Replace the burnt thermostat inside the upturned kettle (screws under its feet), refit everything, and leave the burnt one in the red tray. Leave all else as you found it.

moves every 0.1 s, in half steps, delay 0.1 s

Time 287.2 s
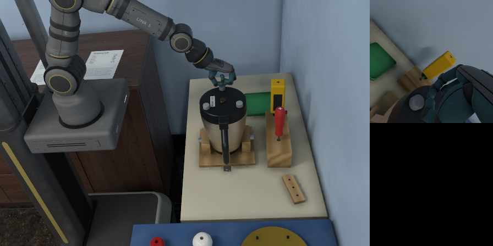C542 R502681488500600500600500495000t514534588i517543590m506537555e410592487

R500520502t504518486i505484486m500500498
R500520500t503514490i504487490m500500498
R500524500t504516488i505485488m500500498
R498528500t506523480i506479479
Rt506524481m500501499
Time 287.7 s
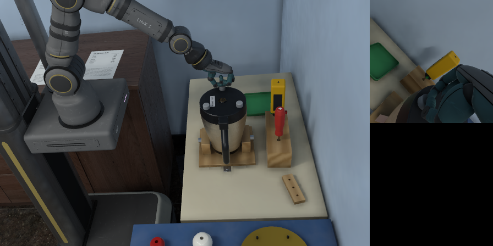C542 R502683490501600500600499495000t514535588i516542589m506537553e410592488

Ri506478480
R498516500
R498504500t506525481
R500492500
R500482500t506525480i506477479
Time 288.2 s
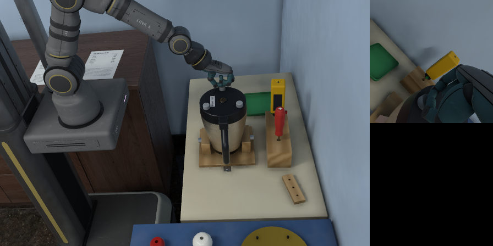C542 R501683490501600500600499495000t514536588i516543590m506538552e410592488

R500480500i506476477
Rt507525478
Rt506522482i506479480m500500501
Rt505521483i505479482
Rt505519484i505481483m499500500
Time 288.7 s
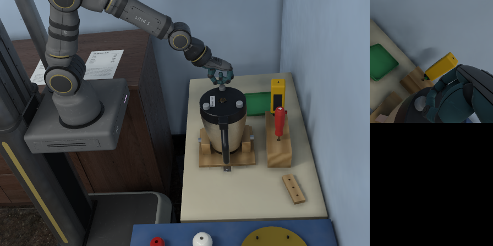C542 R501680490500600500600500495000t514536590i516543591m506538552e409592488

Rt504515487i504484486m500500498
Rt503512490i503487489
Rt503511491i504489490m500501498
R501500496t502508494i503493494m500501498
Rt501503497i502497497m500501498
Rt501498500i501502500m500500499
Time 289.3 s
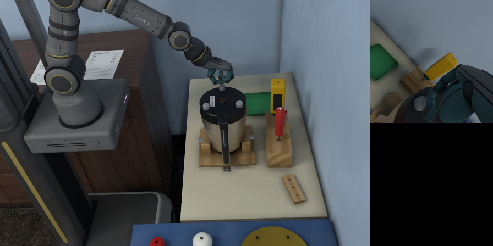C542 R501680490500600500600500495000t514535589i516542591m505539550e409592488

Rm500499503
Rm500498505
Rt501504497i501496497m500498506
Rt503515489i503486488
R499490496t502511492i501489490
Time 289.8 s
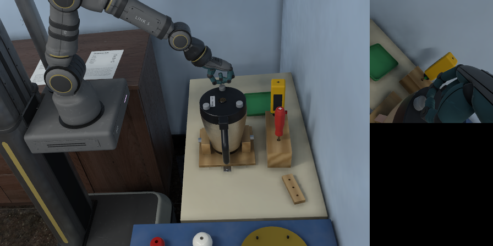C542 R501680489500600500600500495000t515535588i518543590m506537555e409592488

R497470493t500495501i500502499m500500503
R489452480t498478504i498524504m500500505
R480440462t498472504i498531503m500500505
R473436448t498477502i497525502m500500504
R470438442t500489499i497510499
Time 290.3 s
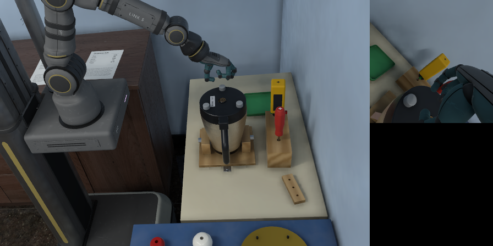C542 R499673486500600500600500495026t512513592i515567593m506536561e405591487

R471446448
R475456457i499499499
R483468471t500501500
R491482482i500499500
hold
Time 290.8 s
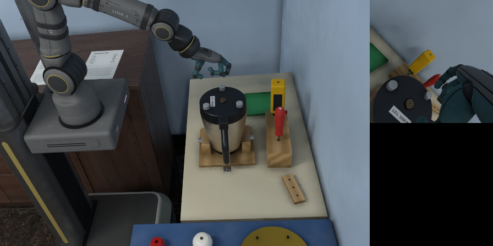C542 R494664477500600500600500495034t512507591i513571591m506536562e396589487

hold
Ri500499500
Rt501501500
hold
Rt500501500
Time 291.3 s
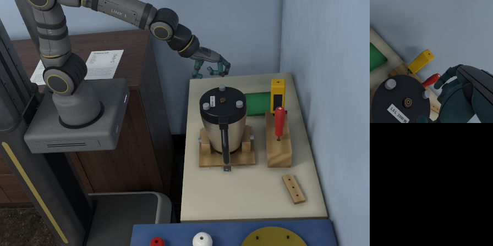C542 R494663477500600500600500495032t513508591i513570592m506536562e395589487

hold
hold
hold
hold
hold
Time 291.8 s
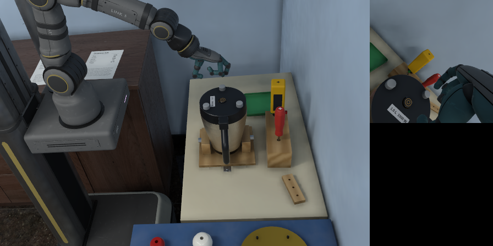C542 R494663477500600500600500495032t513509591i513570592m506536562e395589487

done
